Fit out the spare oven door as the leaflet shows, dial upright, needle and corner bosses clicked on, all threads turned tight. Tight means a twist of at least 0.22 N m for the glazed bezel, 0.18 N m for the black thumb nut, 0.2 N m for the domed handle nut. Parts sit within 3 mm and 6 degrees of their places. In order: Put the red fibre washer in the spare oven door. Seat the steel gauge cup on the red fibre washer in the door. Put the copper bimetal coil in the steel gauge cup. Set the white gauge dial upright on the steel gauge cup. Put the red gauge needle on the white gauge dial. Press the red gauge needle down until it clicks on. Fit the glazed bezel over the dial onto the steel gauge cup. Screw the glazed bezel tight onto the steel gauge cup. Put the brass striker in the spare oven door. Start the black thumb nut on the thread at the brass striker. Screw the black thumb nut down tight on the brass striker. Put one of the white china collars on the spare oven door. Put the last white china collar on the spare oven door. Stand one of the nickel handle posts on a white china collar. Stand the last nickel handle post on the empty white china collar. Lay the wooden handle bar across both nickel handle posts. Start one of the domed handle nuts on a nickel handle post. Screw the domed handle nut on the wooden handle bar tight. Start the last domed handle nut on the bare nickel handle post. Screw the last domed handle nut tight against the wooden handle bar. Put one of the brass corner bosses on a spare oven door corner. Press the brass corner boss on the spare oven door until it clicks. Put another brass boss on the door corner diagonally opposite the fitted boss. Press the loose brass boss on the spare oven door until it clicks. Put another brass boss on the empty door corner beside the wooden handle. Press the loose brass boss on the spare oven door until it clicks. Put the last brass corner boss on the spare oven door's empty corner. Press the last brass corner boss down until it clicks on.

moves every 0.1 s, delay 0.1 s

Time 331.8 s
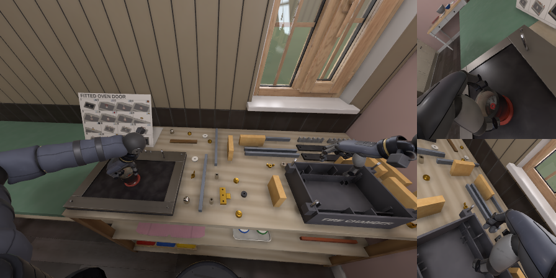C542 R617604327500600500455500589063t515508624i523586626m506586625r490540566l479539560e639563228 L413631338500600500600500503052t516487624i524420626m506420625r490457556l478458551e379563290 E508542

L499498499
L499499498
L499501498
L499504499
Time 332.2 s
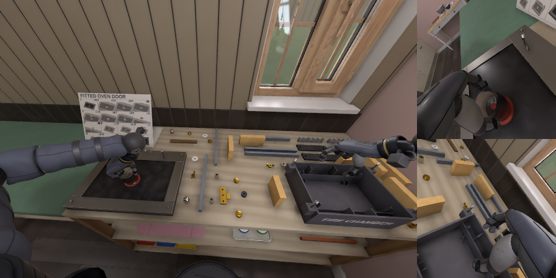C542 R617604327500600500455500589063t515508624i523586626m506586625r490540566l479539560e639563228 L413631338500600500600500503052t516487624i524420626m506421625r490457556l478458551e378563290 E508542

L499506499
L499507499
L499500500500500500500
hold
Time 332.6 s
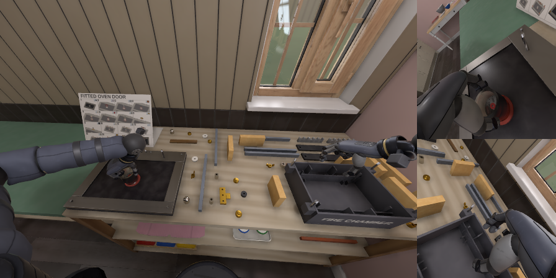C542 R617604327500600500455500589063t515508624i523586626m506586625r490540566l479539560e639563228 L413631338500600501600500503052t516487624i524420626m506421625r490457556l478458551e378564290 E508542

L499501499
hold
hold
hold
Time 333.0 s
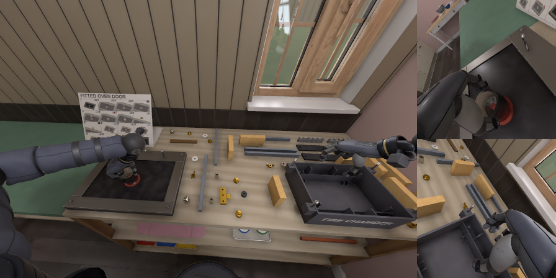C542 R617604327500600500455500589063t515508624i523586626m506586625r490540566l479539560e639563228 L413631338501600501600499503052t516487624i524421626m506421625r490457556l478458551e378563290 E508542

hold
L499499499499500501500
L499498498
L500498500
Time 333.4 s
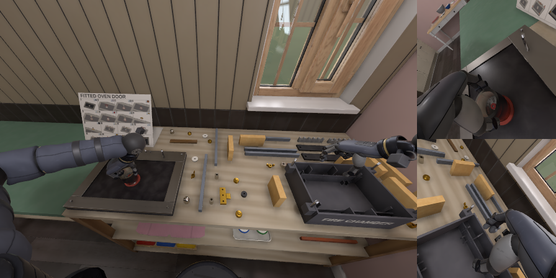C542 R617604327500600500455500589063t515508624i523586626m506586625r490540566l479539560e639563228 L413631338500600501600500503052t516488624i524421626m506421625r490457556l478458551e378563290 E508542

L500498501
L500500501
L500503501
L500505500
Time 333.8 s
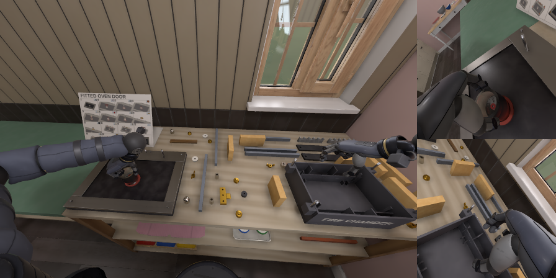C542 R617604327500600500455500589063t515508624i523586626m506586625r490540566l479539560e639563228 L413631338500600500600500503052t516487624i524421626m506421625r490457556l478458551e379564290 E508542

L500506500
L500508500
L500500500
hold
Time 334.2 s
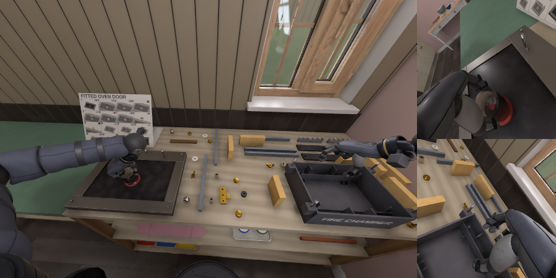C542 R617604327500600500455500589063t515508624i523586626m506586625r490540566l479539560e639563228 L413632339500600501600500503052t515487624i524421626m506421625r490457556l478458551e379564291 E508542

hold
hold
hold
hold
